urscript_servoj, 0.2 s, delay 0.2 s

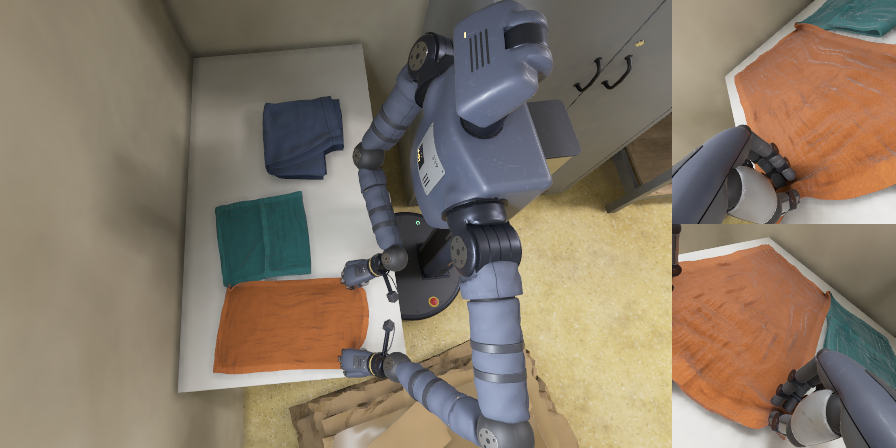R joints 27 -8 -98 84 -10 -90 100, 295 173 818, 2 7 -100, 100 -1 2, 5, tips 15 35 125, 21 54 126, 4 56 125, -13 55 122, -28 56 109. L joints 8 80 -70 108 -28 -20 108, 329 380 817, 1 -7 -100, -99 15 -2, 8, tips 15 -33 125, 21 -58 126, 4 -56 125, -12 -52 122, -28 -56 110. Torso joints 828. Base. Camera 355 383 2025, -2 -33 -94, -99 12 -2
servoj([0.4790, -0.1311, -1.7042, 1.4614, -0.1770, -1.5636, 1.7472]) # right
rq_move(243) # right
set_thumb([0.015, 0.035, 0.125]) # right
set_index([0.021, 0.054, 0.126]) # right
set_middle([0.004, 0.056, 0.125]) # right
set_ring([-0.013, 0.055, 0.122]) # right
set_little([-0.028, 0.056, 0.109]) # right
servoj([0.1422, 1.4038, -1.2237, 1.8862, -0.4907, -0.3533, 1.8792]) # left
rq_move(233) # left
set_thumb([0.015, -0.033, 0.125]) # left
set_index([0.021, -0.058, 0.126]) # left
set_middle([0.004, -0.056, 0.125]) # left
set_ring([-0.012, -0.052, 0.122]) # left
set_little([-0.028, -0.056, 0.110]) # left
set_torso([0.828])
set_base([0.000, 0.000, 0.0000])

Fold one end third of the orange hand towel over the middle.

servoj([0.4779, -0.1329, -1.7053, 1.4515, -0.1768, -1.5592, 1.7481]) # right
rq_move(255) # right
set_thumb([0.015, 0.036, 0.125]) # right
set_index([0.022, 0.047, 0.125]) # right
set_middle([0.004, 0.048, 0.126]) # right
set_ring([-0.013, 0.047, 0.122]) # right
set_little([-0.028, 0.049, 0.109]) # right
servoj([0.1416, 1.3972, -1.2228, 1.8748, -0.4934, -0.3464, 1.8825]) # left
rq_move(255) # left
set_thumb([0.015, -0.039, 0.124]) # left
set_index([0.021, -0.048, 0.124]) # left
set_middle([0.004, -0.048, 0.125]) # left
set_ring([-0.012, -0.047, 0.122]) # left
set_little([-0.028, -0.050, 0.110]) # left
